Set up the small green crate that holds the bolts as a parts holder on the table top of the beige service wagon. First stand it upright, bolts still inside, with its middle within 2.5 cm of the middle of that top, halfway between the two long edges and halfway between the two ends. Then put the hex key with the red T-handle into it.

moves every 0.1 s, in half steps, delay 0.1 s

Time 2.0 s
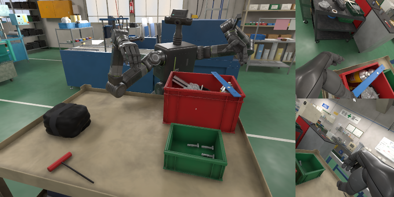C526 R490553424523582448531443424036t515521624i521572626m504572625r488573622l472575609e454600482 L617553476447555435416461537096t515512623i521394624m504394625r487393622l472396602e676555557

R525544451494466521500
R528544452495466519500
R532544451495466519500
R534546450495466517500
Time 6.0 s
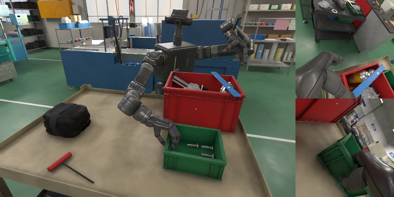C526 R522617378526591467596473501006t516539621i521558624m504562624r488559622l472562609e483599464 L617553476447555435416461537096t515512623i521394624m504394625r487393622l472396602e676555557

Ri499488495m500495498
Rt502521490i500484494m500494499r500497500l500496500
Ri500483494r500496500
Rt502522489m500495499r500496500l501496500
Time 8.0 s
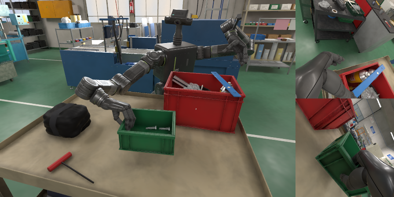C526 R478605391528590466596472504000t515541622i517554624m505554623r487553622l472555609e463590471 L617553476447555435416461537096t515512623i521394624m504394625r487393622l472396602e676555558

R448504588500496497500
R457504584i501483492l500497499
R463504579e463532559
R468504572e467526558
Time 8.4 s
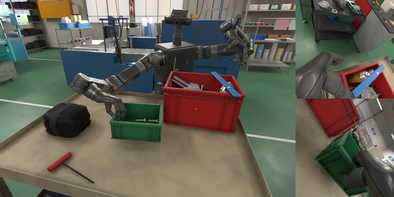C526 R468606408528590467596472506000t515541622i517554624m504554623r487553622l472555610e450597485 L617553476447555435416461537096t515512623i521394624m504394625r487393622l472396602e676556558

R475504559i503481491e472518548
R482504545e479512535
R492500525
R498496510502498499500
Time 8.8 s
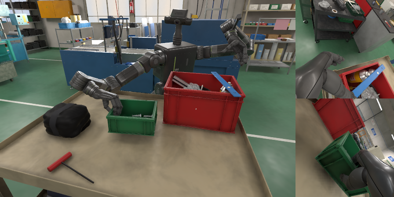C526 R463608419528590467596472506000t515541622i518554624m504554623r487553622l471555609e444602495 L617553476447555435416461537096t515512623i521394624m504394625r487393622l472396602e676556558

hold
R501496502500500497500
hold
hold
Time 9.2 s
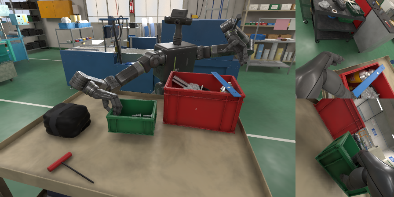C526 R463608419528590468596472507000t515541622i518554624m504554623r487553622l471555609e444602496 L617553476447555435416461537096t515512623i521394624m504394625r487393622l472396602e676555558

R503510500
R504532499
R504544499
R503540497
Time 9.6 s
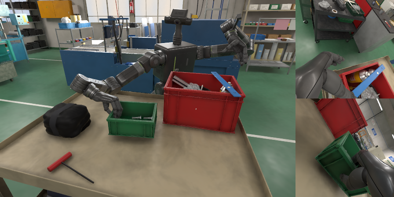C526 R463613419528590468596472506000t515541622i518554624m504554623r487553622l472555609e444603496 L617553476447555435416461537096t515512623i521394624m504394625r487393622l472396602e676555558

R502522499
hold
R501500504
hold
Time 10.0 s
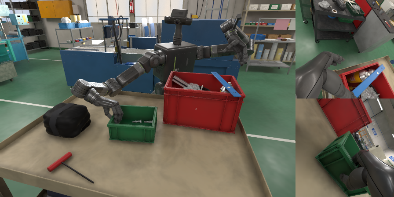C526 R463617418528590468596472506000t516541622i518554624m504554623r487553622l471555609e445606497 L617553476447555435416461537096t515512623i521394624m504394625r487393622l472396602e676555558

hold
R501496502
hold
Rt502527486m500493496r500498499l501498500
hold
R501496502500500497500
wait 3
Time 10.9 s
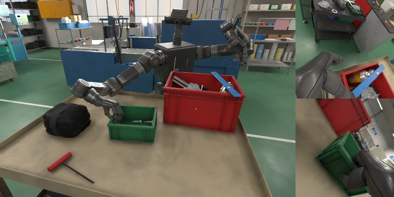C526 R463617418529591469596472506000t515541622i518554624m504554623r487553622l472555610e445605497 L617553476447555435416461537096t515512623i521394624m504394625r487393622l472396602e676555558

hold
R501496502500500497500
hold
Rl500499499
Rt502526487m501494496
R503498503498500501500t501513495i502490496m500497498r500499500l500499500
Rt500499500i500501500m499500500r500501500l500500501
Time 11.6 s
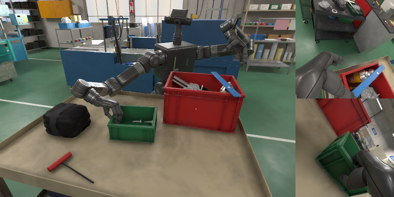C526 R463617418529591469596472506000t515541622i518554624m504554623r487553622l471556610e445605496 L617553476447555435416461537096t515512623i521394624m504394625r487393622l472396602e676555558

Rm500501500l500501500
R500498503t500499500i499501500m500502500r500502500l500502500
Rt500499500i499502500m500502500r500502500l500502500
Rt500497500i499503500m500503500r500504500l500504500 L501498502
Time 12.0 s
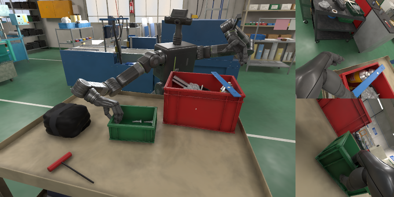C526 R463617419528591469596472506003t515539622i518556625m504556624r487555622l471557610e445605497 L617553476447555435416461537096t515512623i521394624m504394625r487393622l472396602e676555558

Rt500493501i501507500m500506501r500508499l499508499
Rt500493501i502507500m500506501r501508499l501509499
Rt500494501i503504500m500505501r501506500
Rt500497502i502502501
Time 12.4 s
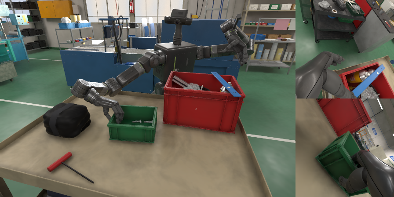C526 R463617419528591469596472506016t515532623i519563625m504562624r487563621l472566609e445605497 L617553476447555435416461537096t515512623i521394624m504394625r487393622l472396602e676555558

R501490502t500493501i501506501m500507501r500507500l500506500
R503476503497500500500t500492500i501508500m500508500r500508500l500507500
R501456502t500493500l500506500
R500436503
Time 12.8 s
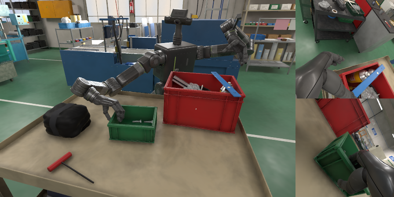C526 R463614419529590468596472506031t515524624i521570625m504570625r488571622l473573609e445605497 L617553476447555435416461537096t515512623i521394624m504394625r487393622l472396602e676555558

R500424503
R500422503
R498426501
R498436501
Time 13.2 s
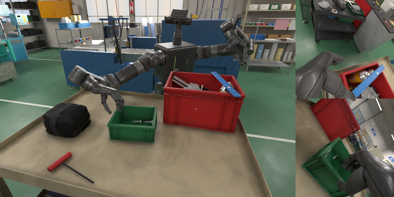C526 R463599419529590468596472506035t515522624i521572625m504572625r488572622l473574609e444598494 L617553476447555435416461537096t515512623i521394624m504394625r487393622l472396602e676555558

R500456503
R503478503
hold
hold
